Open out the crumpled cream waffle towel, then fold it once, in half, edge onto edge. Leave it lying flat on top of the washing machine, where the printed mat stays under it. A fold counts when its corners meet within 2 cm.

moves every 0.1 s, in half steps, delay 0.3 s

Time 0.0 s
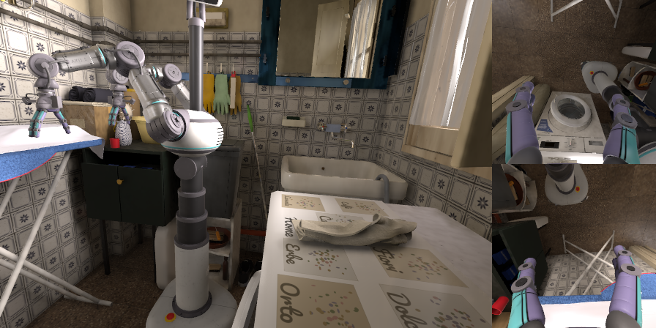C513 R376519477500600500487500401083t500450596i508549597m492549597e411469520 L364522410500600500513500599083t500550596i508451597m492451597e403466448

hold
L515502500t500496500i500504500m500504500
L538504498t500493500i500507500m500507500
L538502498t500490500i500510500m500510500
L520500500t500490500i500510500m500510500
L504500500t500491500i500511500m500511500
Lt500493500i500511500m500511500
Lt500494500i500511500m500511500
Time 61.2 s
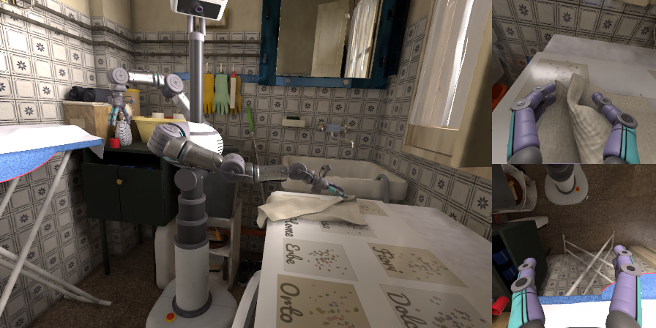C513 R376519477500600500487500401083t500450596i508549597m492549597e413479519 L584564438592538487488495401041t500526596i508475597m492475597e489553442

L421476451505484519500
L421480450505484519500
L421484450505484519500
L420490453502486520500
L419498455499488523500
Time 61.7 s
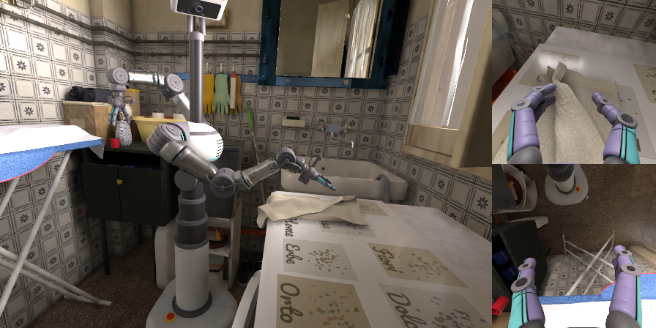C513 R376519477500600500487500401083t500450596i508549597m492549597e413479519 L566557427586551499500497400041t500526596i508475597m492475597e482564435

L418506457498490525500
L418512459498492525500
L419514461498492525500e478514460
L424514464497492523500e477512458
L437512469497492518500e465506438
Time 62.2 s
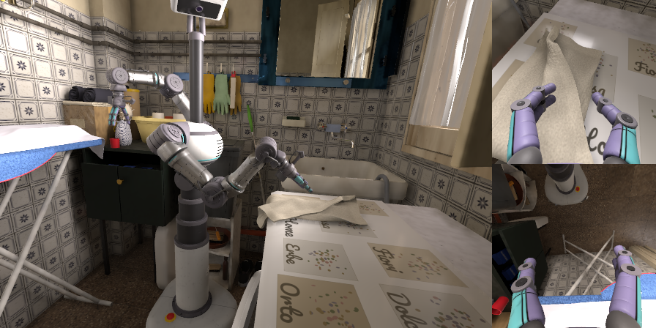C513 R376519477500600500487500401083t500450596i508549597m492549597e413479519 L543556415573568509513499401041t500526596i508475597m492475597e477569425

L466506483500496511500e472502449
L491502496500500504500
hold
hold
hold
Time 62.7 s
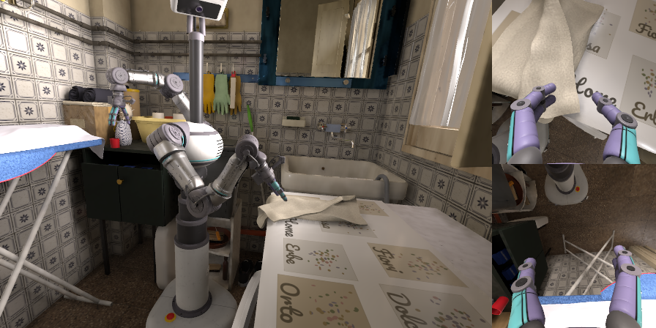C513 R376519477500600500487500401083t500450596i508549597m492549597e413479519 L528559407561579511518500402041t500526596i508475597m492475597e471570414

L500518496505494513500t500499500i500501500m500501500e495494485
L499536493509488525500t500496500i500504500m500504500e493488471
L499542491511488531500t500495500i500505500m500505500e493486469
L499542491512488529500t500495500i500505500m500505500e496484472
L497538492509490525500t500495500i500505500m500505500e495486476
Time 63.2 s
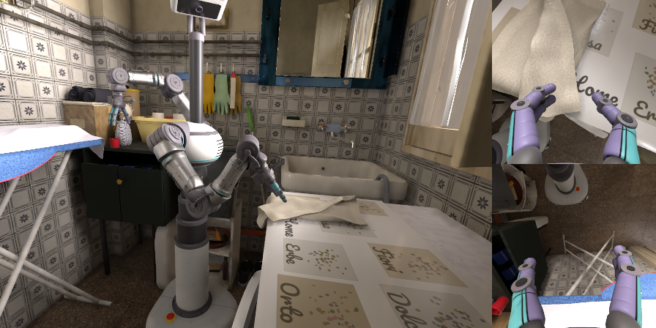C513 R376519477500600500487500401083t500450596i508549597m492549597e413479519 L528562407554583515521504402040t500526596i508475597m492475597e470569411

L499534493507492520500t500496499i500503499m500503499e496488479
L500526496503496512500t500488497i500509498m500509498e495494485
L501518498t500498500i500501500m500501500e491500490
L500516500t500493498i500505499m500506499e490502492
L499514502t500505501i500498501m500498501e490504494
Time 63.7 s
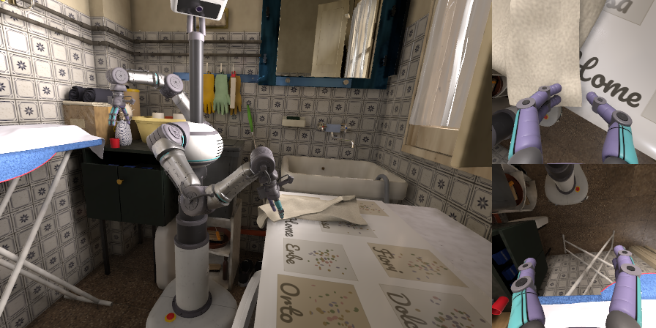C513 R376519477500600500487500401083t500450596i508549597m492549597e413479519 L527573405532591526528518406025t500518596i508482596m492482596e469566405

L500510500t500504501
Li500497501m500497501
Lt500506502m500497501
Lt500507502m500496501
Lt500503502i500502500m500500501
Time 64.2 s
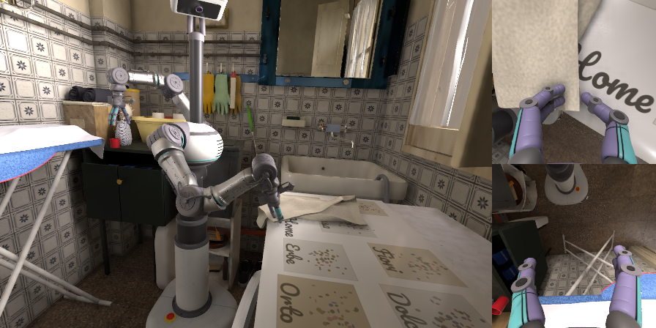C513 R376519478500600500487500401083t500450596i508549597m492549597e413479519 L527576405531591526527518405019t500513595i508483597m492484596e467566403

L499502502t500498502i500505500m500504501
L498504504t500498501i500505500e494498493
L500504506t500496501i500505500m500505500e493498491
L500504506t500495500i500505500m500507499e494498493
L500504506i500505500e493500495
L500504506t500495500i500505500m500506500e494498493
L500504506t500494500i500505500e494498493
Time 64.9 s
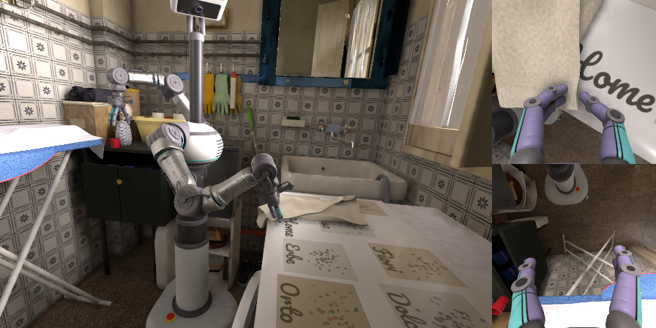C513 R376519477500600500487500401083t500450596i508549597m492549597e413479519 L527576406531591526527518405011t500510596i508489597m492487597e466565402

L500504506i500506500m500506500e495500496
L500506506502498501500t500499499i500506500m500504499e495500496
L500506506i500506500m500504499e494498493
Li500506500
Lt500489496i500506497m500509497
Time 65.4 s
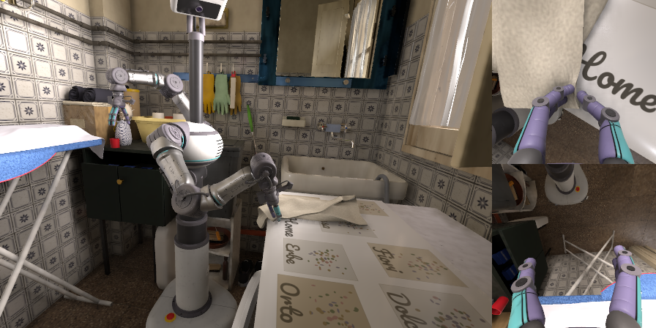C513 R376519477500600500487500401083t500450596i508549597m492549597e413479519 L526576407531591527528518406006t500509597i508496597m492488598e465564400

Lt500482491i500510493m500515494
L501504503t500477486i500513489m500520490
Li500512491
Lt500484489i500508494
Lt500489493i500505497
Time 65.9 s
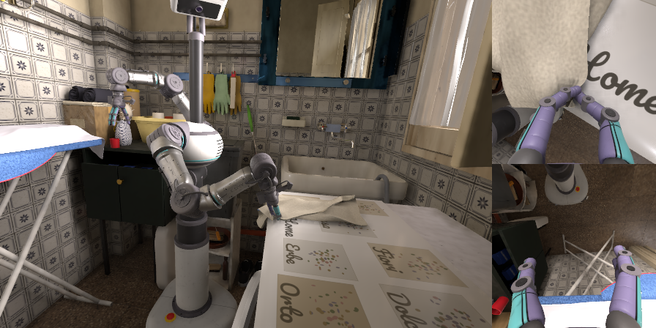C513 R376519477500600500487500401083t500450596i508549597m492549597e413479519 L526576407531591527528519406000t500502594i508505593m492491597e465564399

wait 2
Li500505497
hold
L500496504497502492500e490502494
L499486508494504484500e480500485
L497478512493504480500e479502487
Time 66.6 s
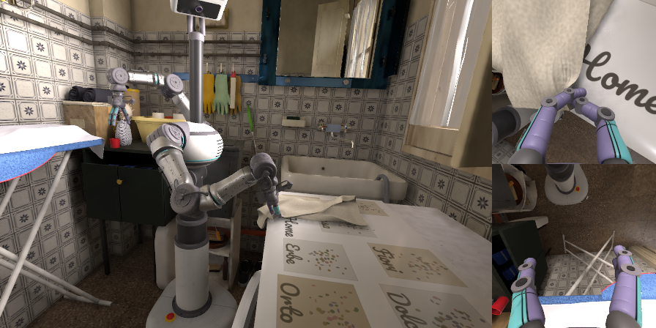C513 R376519478500600500487500401083t500450596i508549597m492549597e413479519 L526576408531591527528519406000t500497591i508507592m492490597e465564399

L496474514494502478500t500494496i500503499m500515493
L496472514494502478500t500499500i500498501m500510496
L499474513495504481500i500498501
L499484508497502488500
Li500501500
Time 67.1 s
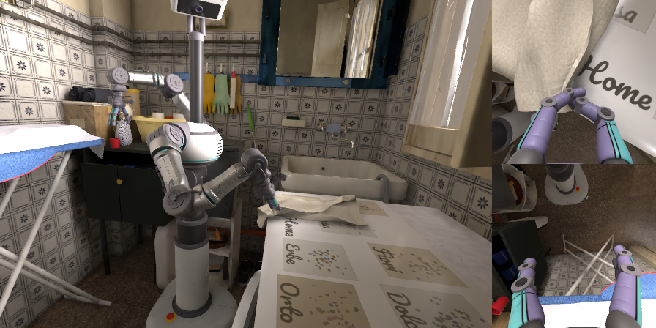C513 R376519477500600500487500401083t500450596i508549597m492549597e413479519 L526569411549585520527507404000t500498592i508505593m492491597e460565397

L500498500
hold
hold
Le503510512
Le513520527
Le516524535
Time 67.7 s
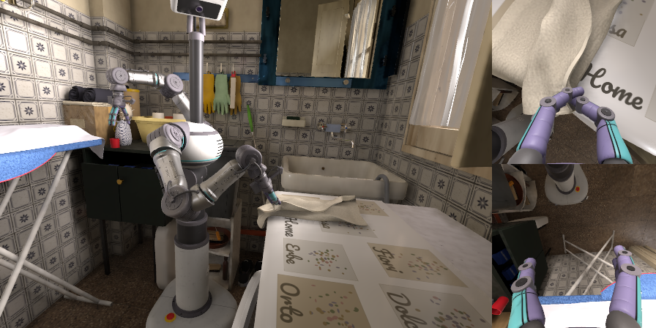C513 R376519477500600500487500401083t500450596i508549597m492549597e413479519 L525568411553583519527505404000t500498592i508505593m492491597e459566397

L500498500501502498500e516522539
L498486510499506491500e514520539
L496470524498510484500e507516529
L495462533499514478500e503512523
L494464534499516476500
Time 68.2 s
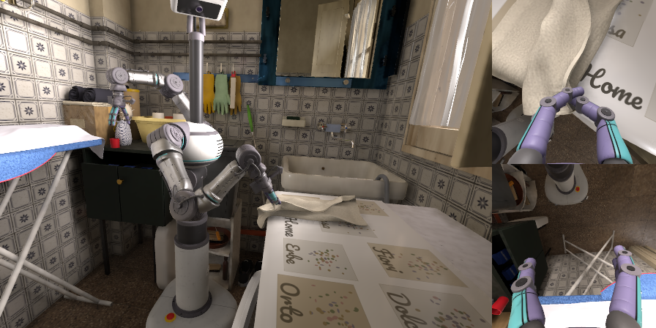C513 R376519477500600500487500401083t500450596i508549597m492549597e413479519 L525566412555581518525505403000t500498592i508505593m492491597e463571406

L494470541496518479500
L493476547492520484500
L494482552491522485500
L492488555493522486500
L490496554490522492500
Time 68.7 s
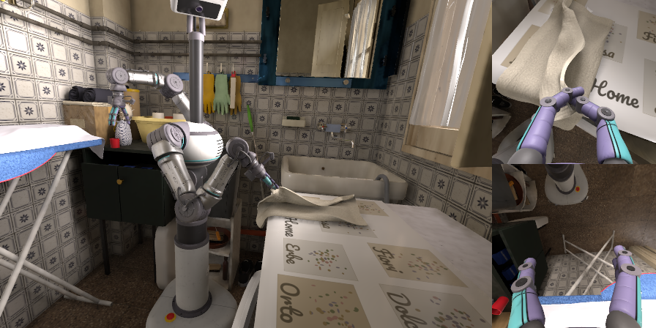C513 R376519477500600500487500401083t500450596i508549597m492549597e413479519 L524557424573568503507496400000t500498592i508505593m492492597e464575412

L490504554488524497500
L492510555488526497500e509518582
L491514553487526499500e496524607
L491518548488524502500e490516585
L494520541490522504500e490508559
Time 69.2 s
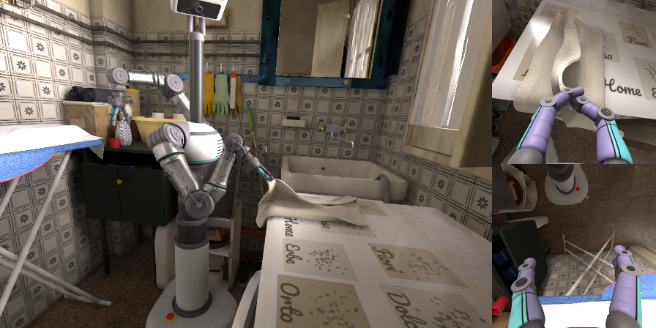C513 R376519477500600500487500401083t500450596i508549597m492549597e413479519 L522557438576563482487487402000t500498592i508505593m492492597e467577426

L494520534491518507500e491504546
L495522533492514508500e491502537
L497524529492512508500e491502533
L497524527492512508500e492500529
L497524529494512508500e492500529
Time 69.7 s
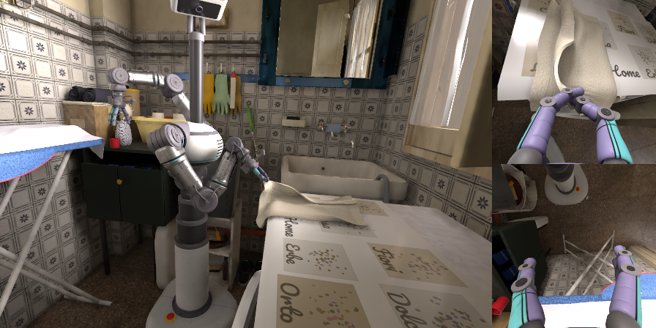C513 R376519477500600500487500401083t500450596i508549597m492549597e413479519 L519563449568563462470477407000t500498592i508505593m492492597e465580443

L497524527495512507500e491498527
L497516516496508505500
hold
hold
hold
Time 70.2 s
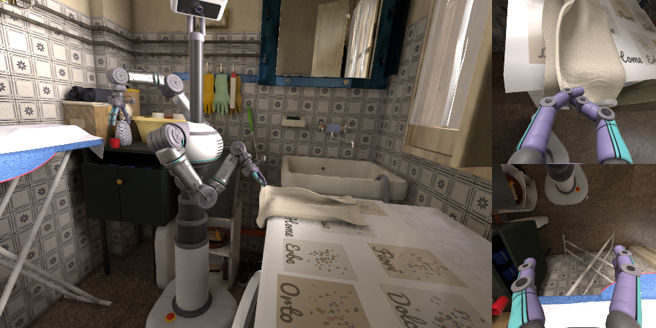C513 R376519477500600500487500401083t500450596i508549597m492549597e413479519 L519569455559565452462470413000t500498592i508505593m492492597e463579450

hold
hold
hold
hold
hold
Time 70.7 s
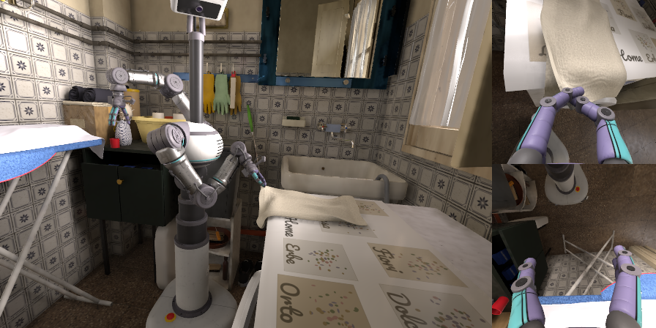C513 R376519477500600500487500401083t500450596i508549597m492549597e413479519 L518569455559565452462470413000t500498592i508505593m492492597e463579450

hold
L502502501
L500508504502498501500
L499514508504498502500
L498518510506498502500
L499520508505496504500
L499518508503496503500
L499516508503496503500
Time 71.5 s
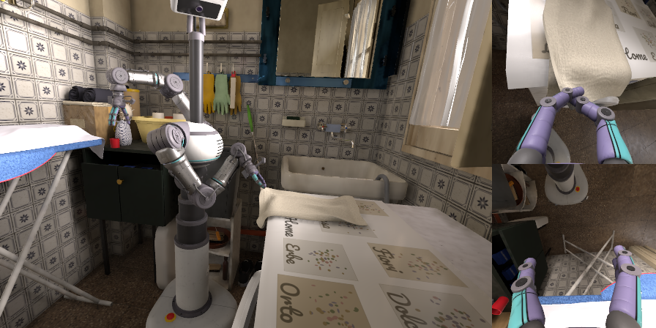C513 R376519477500600500487500401083t500450596i508549597m492549597e413479519 L518572457559567454463471411000t500498592i508505593m492492597e461580451

L500510506
hold
hold
hold
Lt500501501i500498501m500507497
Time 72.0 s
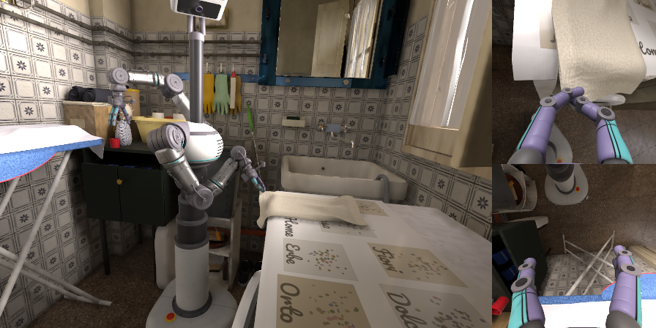C513 R376519477500600500487500401083t500450596i508549597m492549597e413479519 L518575458558569457467472410000t500498592i508505593m492492597e459581451

Lt500512503i500486503m500497499
Lt500525504i500476504m500485500
Lt500528503i500472504m500482499
Lt500522502i500475502
Lt500510500
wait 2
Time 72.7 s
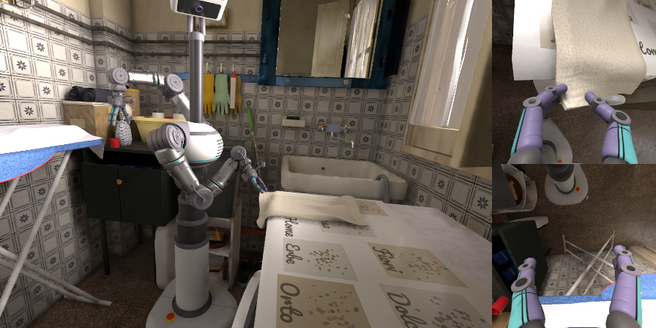C513 R376519477500600500487500401083t500450596i508549597m492549597e413479519 L518575458558569457467472410035t500524596i508480597m492476597e459581451

hold
hold
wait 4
L501492498500502494500
L500476496501504483500
L500466496501506477500
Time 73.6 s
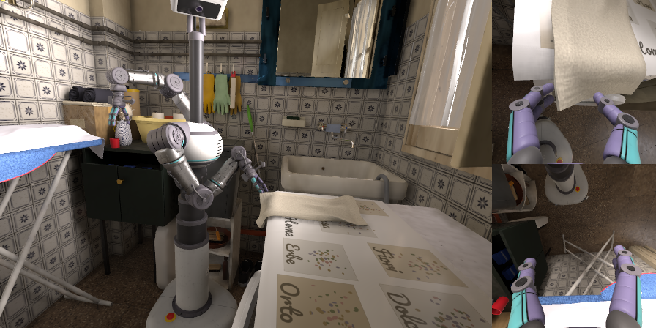C513 R376519477500600500487500401083t500450596i508549597m492549597e413479519 L518575458558569457467472410044t500528596i508473597m492473596e459581451

L502464496501506477500
L502464496499506476500e509498493
L502464496500508474500e510498491
L501472498501506481500
L500486500501502492500
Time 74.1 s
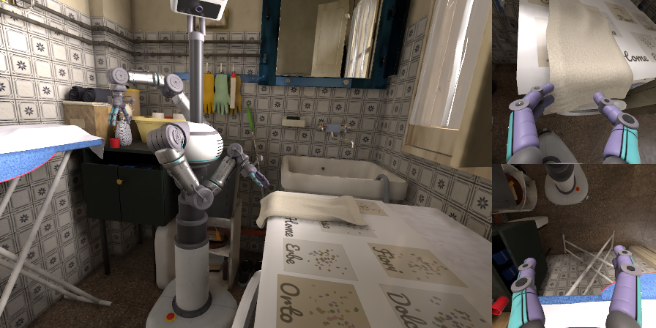C513 R376519477500600500487500401083t500450596i508549597m492549597e413479519 L519567457569557454457481412044t500528596i508473597m492473596e460581450

hold
hold
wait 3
L521496461506516500500
L539492423514534502500
L544492410516540503500e540478487
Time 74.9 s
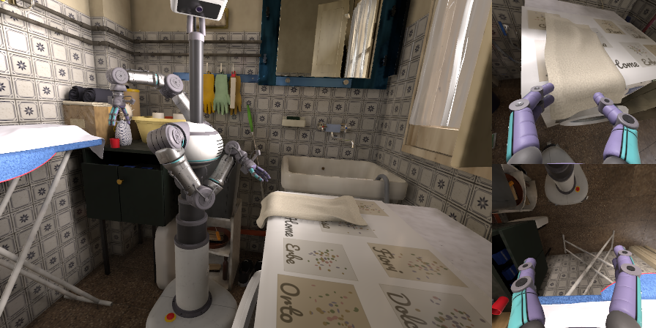C513 R376519477500600500487500401083t500450596i508549597m492549597e413479519 L519563457572551453454485413044t500528596i508473597m492473596e461581450

L543494414516540503500e544476484
L535504426519538501500e535478489
L528516443522536500500
L520528458523534497500
L514534471522532494500e509494495
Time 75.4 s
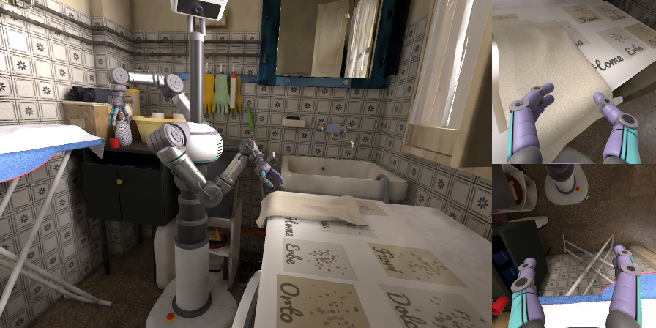C513 R376519477500600500487500401083t500450596i508549597m492549597e413479519 L529562435552561440426496433044t500528596i508473597m492473596e470575447

L512536477523532492500e509494489
L509534478522530494500e508494490
L505520487514518497500
hold
hold
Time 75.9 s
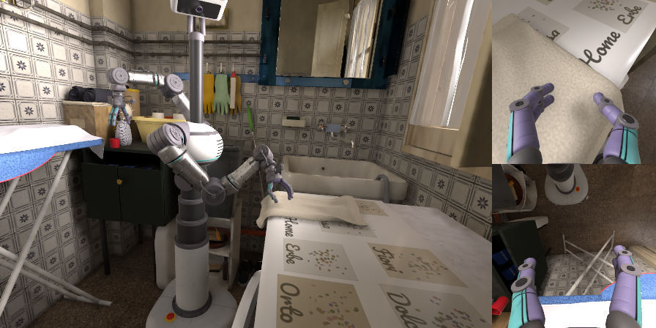C513 R376519477500600500487500401083t500450596i508549597m492549597e413479519 L533571426536572441409512460044t500528596i508473597m492473596e473573445

hold
L500502500
L499506502
L499508502
L500506500
L500506500
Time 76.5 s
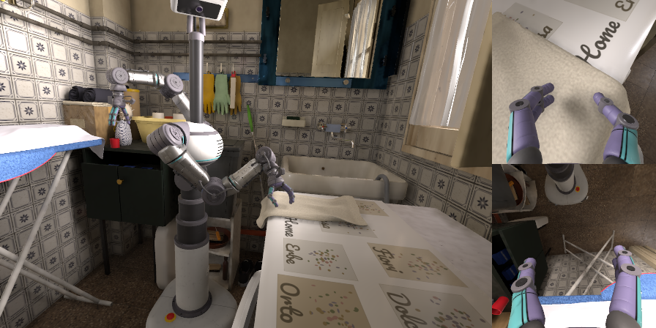C513 R376519477500600500487500401083t500450596i508549597m492549597e413479519 L533573426535573441408513462044t500528596i508473597m492473596e473573445

L500506500
L500506500
L500506500
L500506500
L500506500t500501500
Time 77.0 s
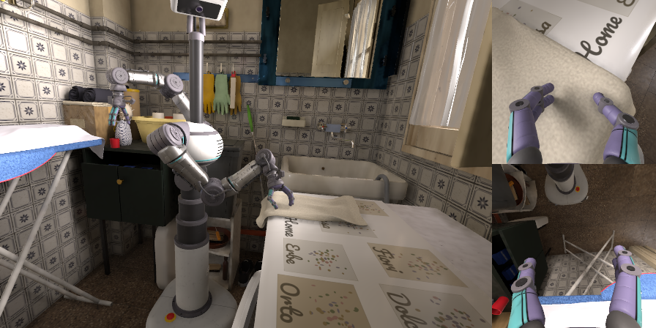C513 R376519477500600500487500401083t500450596i508549597m492549597e413479519 L533574426535573441408513462044t500528596i508473597m492473596e473574445

L500506500
L500500500
Lm500500501
hold
hold
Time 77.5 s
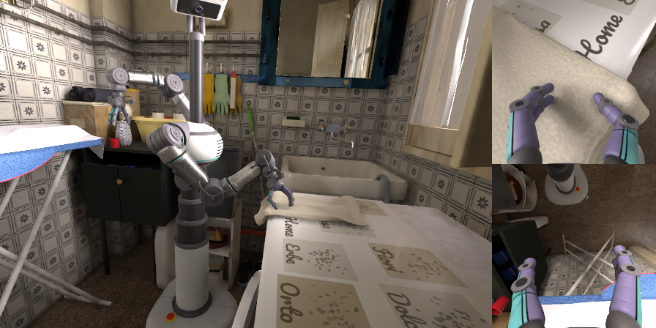C513 R376519477500600500487500401083t500450596i508549597m492549597e413479519 L533575426535573441408513462044t500527596i508473597m492472596e472574445

Lt500502501
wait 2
Lt500502500
hold
L503506499499500502500
L504508495499496502500m500500499
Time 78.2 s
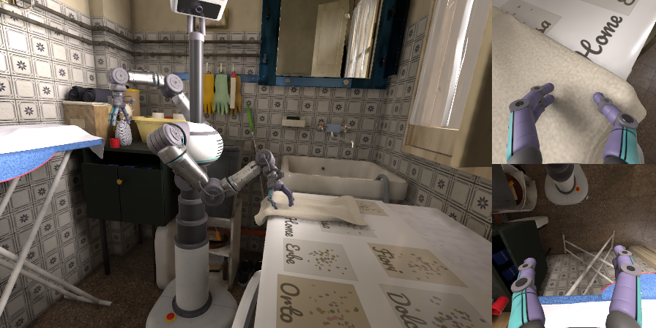C513 R376519477500600500487500401083t500450596i508549597m492549597e413479519 L533575426535573441408513462044t500528596i508473597m492473597e472574445

L507506488497490501500t500502500
L510506480498488499500
L512506477498488499500
L515504474496484498500
L518504467495478496500
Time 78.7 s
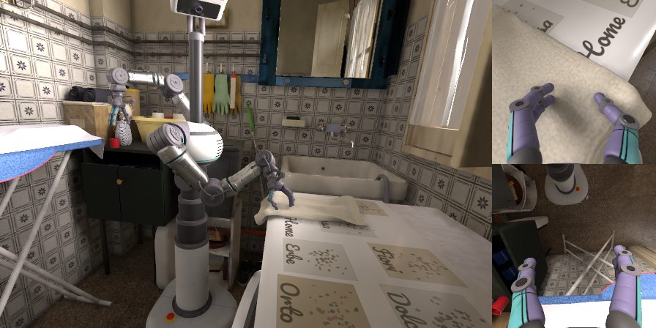C513 R376519478500600500487500401083t500450596i508549597m492549597e413479519 L535575424538572442411512457045t500529596i508473597m492473596e472574444

L521506461496474494500t500500501
L522506459495472496500m500499501
L522506459495472496500
L522506457496472494500t500501500
L520506457496472494500
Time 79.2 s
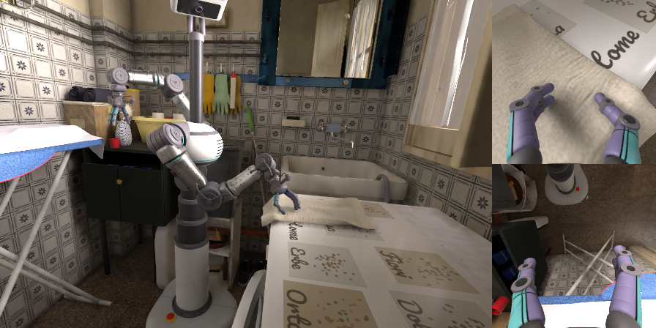C513 R376519478500600500487500401083t500450596i508549597m492549597e413479519 L539575417550569447420512441044t500528596i508473597m492473596e471576437

L520506457496472494500
L520506457496472494500m500501500
L520506457496474494500
L519506456496474494500t500503501m500502501
L519506456498472495500e490490450
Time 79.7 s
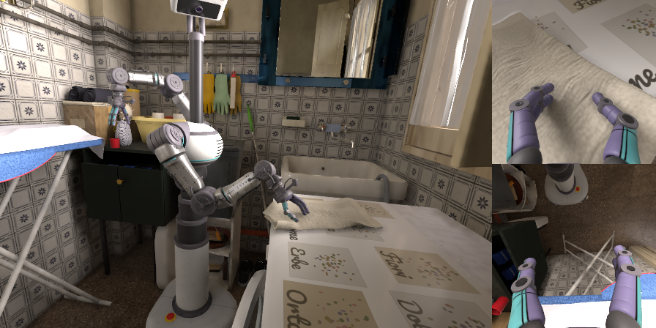C513 R376519478500600500487500401083t500450596i508549597m492549597e413479519 L545575406565564459439513422043t500527596i508473597m492471597e469576427

L519506456498472495500t500504501m500503500
L517506455499472493500
L517506455499472493500t500505500m500504500
L517506455498474495500t500506500m500504500
L517506455498474495500
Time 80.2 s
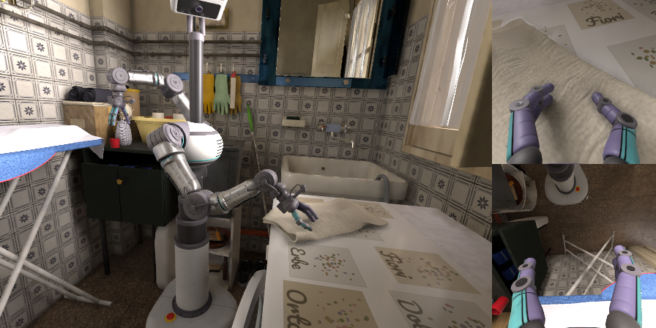C513 R376519478500600500487500401083t500450596i508549597m492549597e413479519 L550575395577559476462513409043t500526596i508473597m492471597e467573415

L517506455499472493500t500506500
L515506454500472494500m500504499
L515506454500474494500
L513506460500478494500
L508506471500482496500t500505500
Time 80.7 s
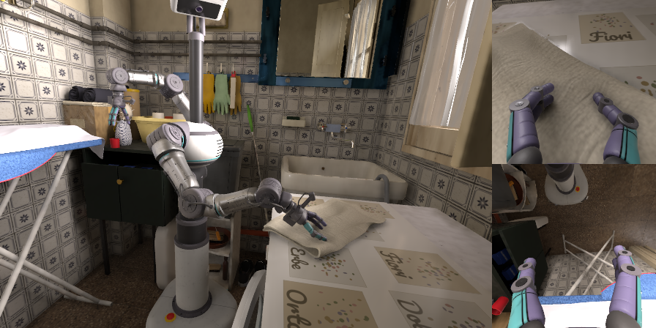C513 R376519478500600500487500401083t500450596i508549597m492549597e413479519 L554575384585553496487513402044t500527596i508473597m492472597e469566405

L507506477499486497500
L507506479501488498500
L505504483501490498500
hold
Lm500502501
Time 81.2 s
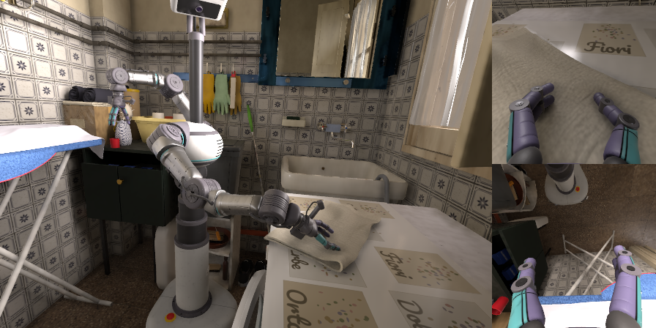C513 R376519478500600500487500401083t500450596i508549597m492549597e413479519 L557575375587549512506513401044t500528596i508473597m492473596e474556401

hold
hold
L498480504t500498501i500503500m500504500
L496456509500500500500t500495501i500505500m500505500
L497448527498500499500t500495500m500505500
L497450549497500501500t500495500i500505500m500505500
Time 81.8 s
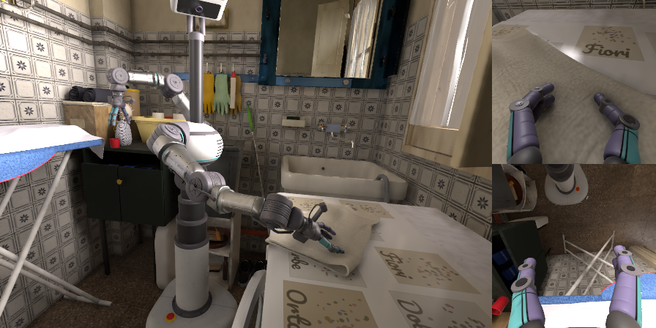C513 R376519477500600500487500401083t500450596i508549597m492549597e413479519 L557573374587548514508513401044t500529596i508473597m492474597e474554400

L497460575494498504500t500499500i500501500m500501500
L497468594492498508500t500490497i500508498m500507498
L499472601492500508500t500498500i500502500m500501500e500520520
L500476604492500508500t500496499i500503499m500504499
L504482604495498507500t500501501i500499501m500498501
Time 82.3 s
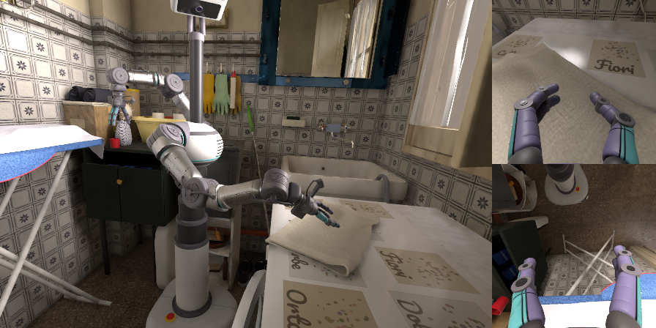C513 R376519477500600500487500401083t500450596i508549597m492549597e413479519 L556562390585551512508509401031t500522596i508479597m492481597e472561403

L509490603500496504500
L513498603503496503500
L515502604506496502500m500499500
L515504604506496502500e523502549
L514504597503496503500e521498543
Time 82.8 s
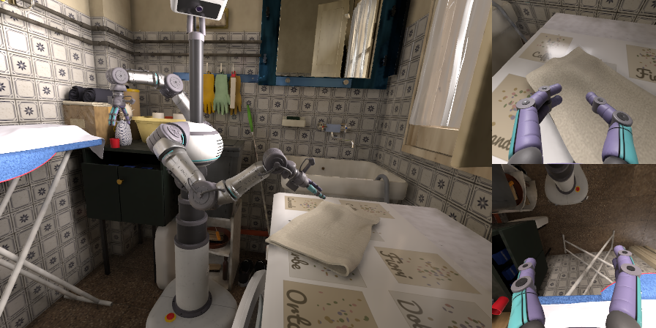C513 R376519477500600500487500401083t500450596i508549597m492549597e413479519 L557558416582556512510507401028t500520596i508481597m492481597e476564413

L508502558
L503500519502500501500
hold
hold
L521506481500506500500t500502500i500499500m500499500
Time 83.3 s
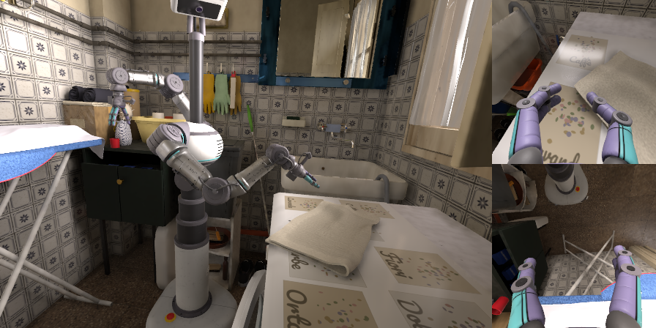C513 R376519478500600500487500401083t500450596i508549597m492549597e413479519 L560559438580557515512510401028t500520596i508481597m492481597e480564422

L540512461503512499500t500504500i500496500m500496500
L547512455504514500500
L546512457503514499500
L545512456503516499500
L545512456503516499500
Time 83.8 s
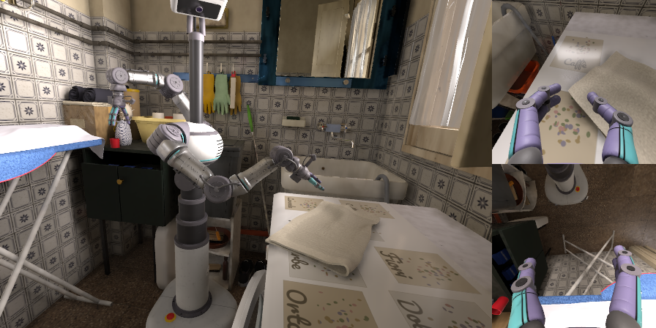C513 R376519477500600500487500401083t500450596i508549597m492549597e413479519 L567561431581557511505512401034t500523596i508478597m492478597e483561423

L543514460503514499500
L535518467503512499500
L519520482
L505522493
L498524499
